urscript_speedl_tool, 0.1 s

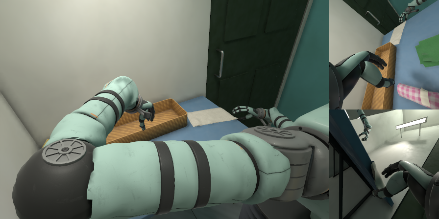R 355 606 788, -90 42 12, -43 -90 -8, 49, tips 13 8 105, 18 70 106, 4 70 106. L -94 381 488, -7 100 5, -40 1 -92, 40, tips 13 -13 104, 18 -66 105, 3 -65 105. Base. Camera 1370, -5 56 83, 100 8 0

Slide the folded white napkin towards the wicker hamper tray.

speedl(in_tool([0.005, 0.008, 0.013, 0.00, 0.00, 0.00]), a=5) # right
rq_move(98) # right
set_thumb([0.000, 0.000, 0.000]) # right
set_index([0.000, 0.000, 0.000]) # right
set_middle([0.000, 0.000, 0.000]) # right
speedl(in_tool([-0.083, 0.125, -0.029, 0.13, 0.19, -0.32]), a=5) # left
rq_move(128) # left
set_thumb([0.000, 0.000, 0.000]) # left
set_index([0.000, 0.000, 0.000]) # left
set_middle([0.000, 0.000, 0.000]) # left
set_base([0.000, 0.000, 0.00])
